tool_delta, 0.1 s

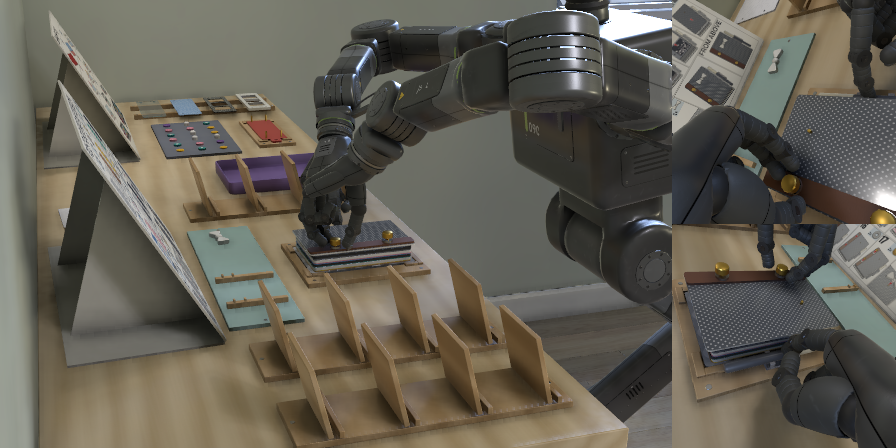R 19 515 1493, 27 95 -17, -46 -3 -89, 0, tips 32 78 94, 29 110 121, 5 40 64, -10 37 59, -22 38 55. L -2 482 1316, 1 100 0, 89 -1 -45, 21, tips 14 -29 124, 24 -65 125, 6 -65 125, -10 -41 66, -22 -39 59. Base. Camera 531, 0 33 94, 100 0 0

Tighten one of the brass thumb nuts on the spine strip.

R499498503502500501500t500500500i497493502m500500500r500500501l500500500 L499499500501501454501t500500500i500500500m500500500r500500500l501500499 B500500500
